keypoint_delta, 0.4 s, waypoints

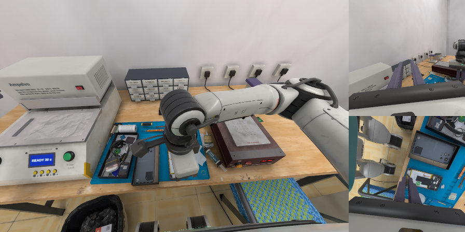R 13 393 140, 0 100 0, -22 0 97, 9. L -370 131 196, 62 -1 79, 79 0 -62, 24. Base. Head -5 46. Camera 485, 0 72 70, 100 0 0

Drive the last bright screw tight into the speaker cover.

R500502500480500511520500485 L500500500 B500500500
